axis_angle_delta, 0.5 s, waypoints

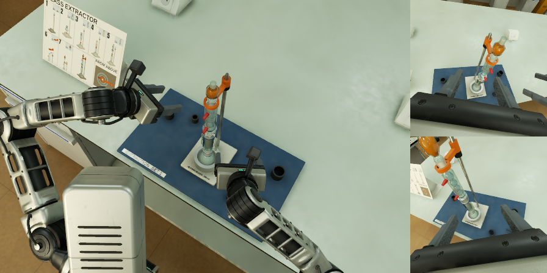R 454 -56 390, 69 39 -62, 49 -87 0, 90. L 464 164 479, 75 -26 -61, -33 -94 0, 64. Camera 81 -161 1193, 42 23 -88, 53 -85 3

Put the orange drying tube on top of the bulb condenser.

right position: 0.0 0.0 0.0; rotation: -0.49 -0.04 -0.87 0.1
left position: -0.5 6.8 -1.1; rotation: 0.05 0.47 0.88 1.3; gripper: 9.0
